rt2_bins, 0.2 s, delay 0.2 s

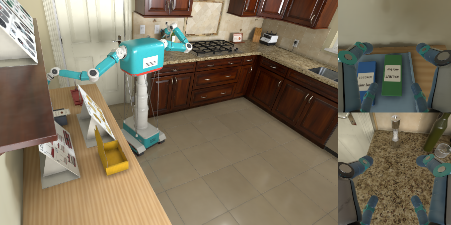R 275 -560 357, 79 -14 -60, -54 -62 -57, 89, tips 0 -51 123, 52 0 123, 0 52 123, -52 0 123. L 178 965 112, 24 74 -62, 82 18 54, 90, tips 0 52 123, 52 0 124, 0 -52 124, -52 0 124. Base. Camera -1666 1384 1029, 55 -63 -55, -71 -70 9

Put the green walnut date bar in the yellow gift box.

0 128 128 128 128 128 128 74 128 128 128 128 128 128 128 128 128 128 128 128 129 137 117 127 127 126 73 128 128 128 128 128 128 128 128 128 128 128 128 128 128 128
